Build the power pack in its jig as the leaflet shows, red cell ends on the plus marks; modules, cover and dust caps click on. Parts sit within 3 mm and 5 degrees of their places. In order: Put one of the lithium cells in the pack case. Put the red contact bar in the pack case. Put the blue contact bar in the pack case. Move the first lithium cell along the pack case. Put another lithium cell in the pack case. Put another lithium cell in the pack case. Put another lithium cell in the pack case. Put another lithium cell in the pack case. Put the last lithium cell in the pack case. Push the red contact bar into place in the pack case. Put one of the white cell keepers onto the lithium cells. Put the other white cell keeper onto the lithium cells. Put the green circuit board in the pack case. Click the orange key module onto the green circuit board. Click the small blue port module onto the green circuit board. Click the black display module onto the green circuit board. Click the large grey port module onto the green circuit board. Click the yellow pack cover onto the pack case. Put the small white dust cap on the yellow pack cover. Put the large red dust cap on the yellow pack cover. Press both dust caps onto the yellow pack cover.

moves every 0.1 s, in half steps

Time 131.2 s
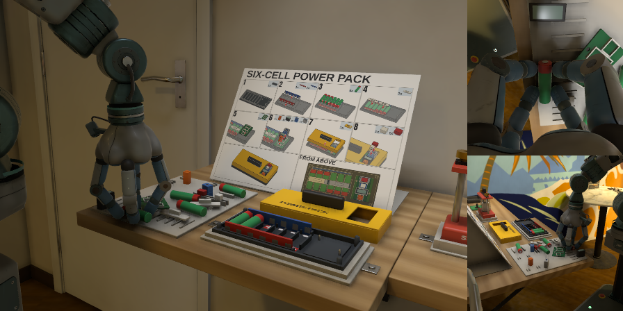C514 R456567421503600505598496517033t500472657i526500657m500524658r475500658e403458393

Ri496500501r499500500
hold
Ri495500500
Ri495500500m500501501
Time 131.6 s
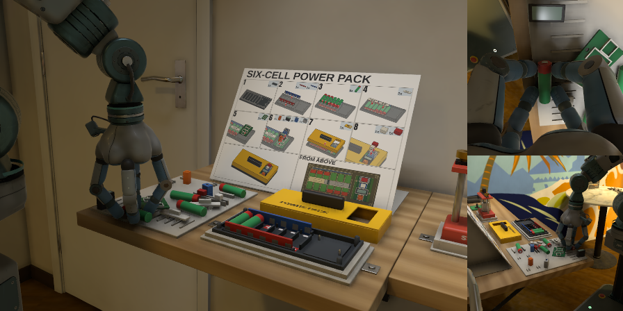C514 R456567421503600506598496517033t500472657i524500658m500524657r474500658e403458393

Ri495500500
Rt500502500i498500499m500498500r503500499
Rt500505498i493500497m500493497r509500497
Rt500508496i488500494m500488494r514500494
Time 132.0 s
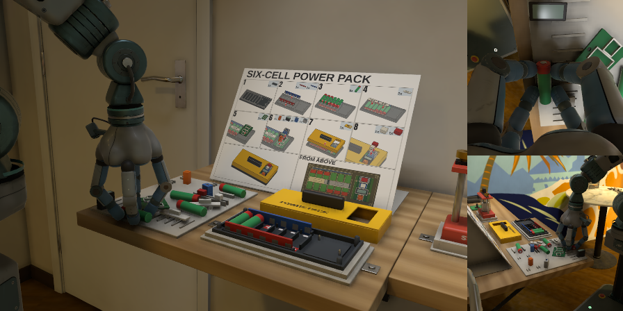C514 R456567421503600505598496517031t500473657i522500657m500523657r476500657e403458393

Rt500508496i487500493m500487494r514500494
Ri488500494
Ri489500495
Rt500507498
hold
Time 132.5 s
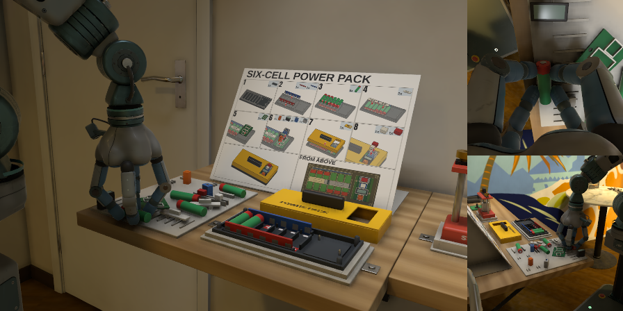C514 R456567421503600504598496517029t500474656i520500656m500522656r477500657e403458393

hold
R500496500
R501490502
R503486505e490500505
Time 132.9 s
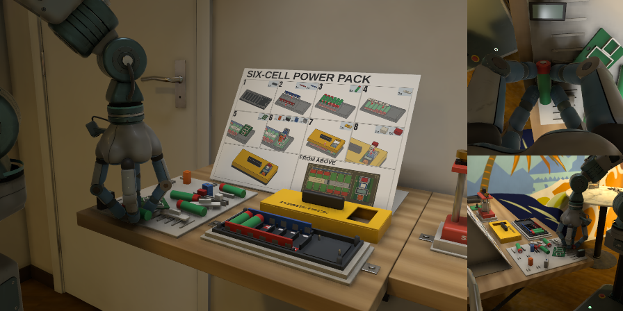C514 R456566421503600505598496517028t500475656i520500656m500522656r477500657e403458393

R504486507e493500508
R504490507e498500508
R506492508
hold
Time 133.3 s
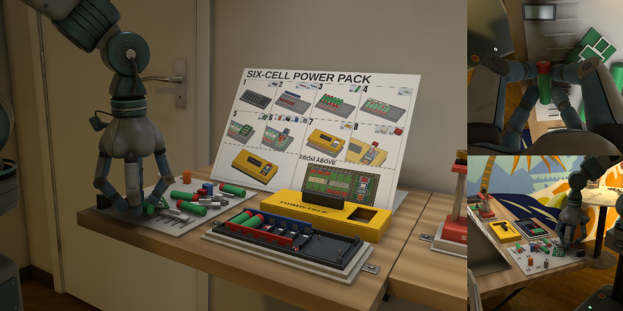C514 R457564423503600504598496517028t500475656i520500656m500522656r477500657e402458394

hold
hold
R511482497498508501500
R527468494495520503500
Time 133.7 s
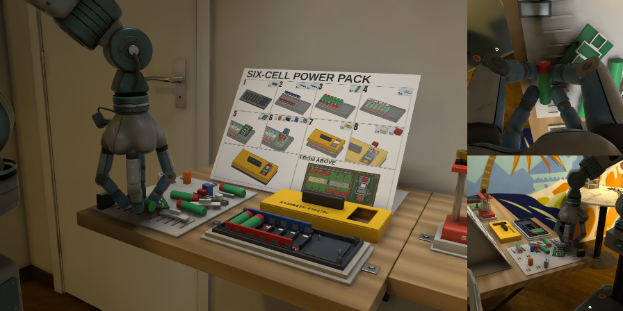C514 R459561423503600503599497513028t500475656i520500656m500522656r477500657e402458394

R555470483492542506500
R582484477490564512500
R603496471489578515500
R610500469490584518500
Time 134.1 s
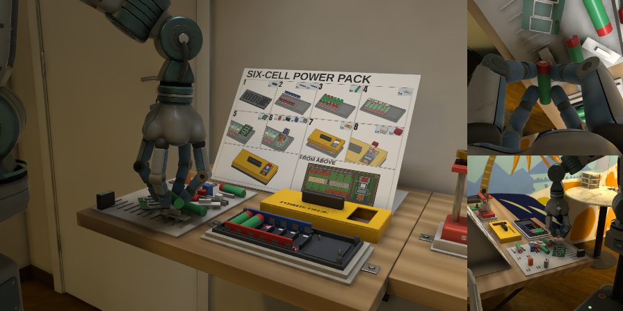C514 R477558417493600496594505465028t500475656i520500656m500522656r477500657e418458398

R612500467494586519500
R613500465496588520500
R609502464499586518500
R602502468503580518500i490500496m501490496
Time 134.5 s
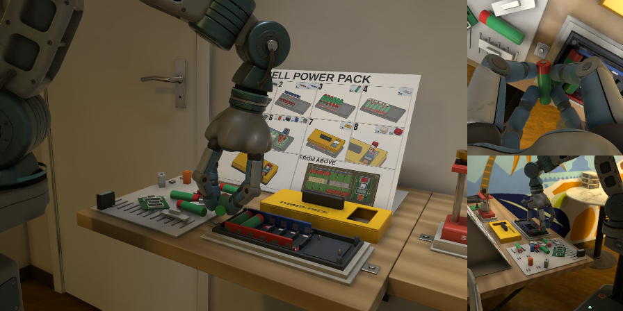C514 R500558411478598503553514417028t500475656i520500656m500522656r477500657e446465397

R588504472506570514500
R572508476507558512500
R547516483506540508500m501489495
R528522490505524504500m501489495
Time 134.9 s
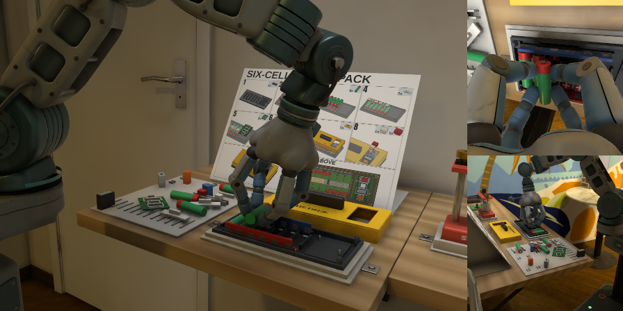C514 R513561406473595515518520404028t500475656i521500656m500522656r477500657e465472388

R511516499m501489495
Rm501489495
R500500500501500498500m501489495
Ri490501495m501489495r513501494
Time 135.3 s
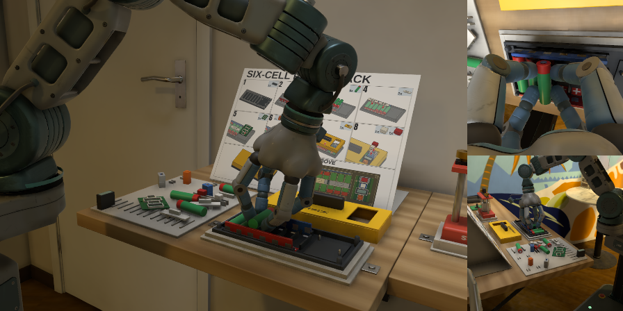C514 R514562406474595516515521403028t500475656i521500656m500522656r477500657e467473387

Ri490501495m502489495r513501494
Ri490501495m502490495r513501494
R499504502499500498500i490501496m502490496r513501494
R498510501495500494500t500505498i492501497m501492497r510501496
Rt500502499i497500499m500497499r503500499
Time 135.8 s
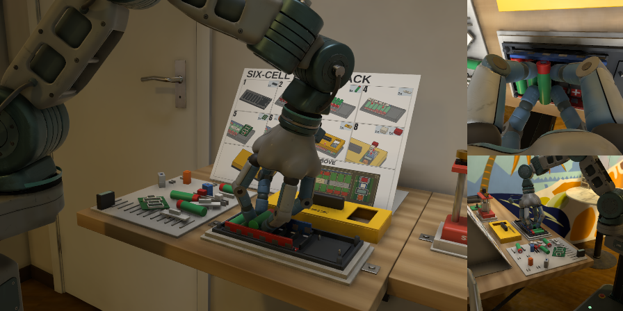C514 R514563406476596515516519403028t500475656i520500656m500522656r477500657e466472388

Rt500499500i501500500m500501500r499500500
Rt500497500i503500500m500503500r497500500
hold
hold
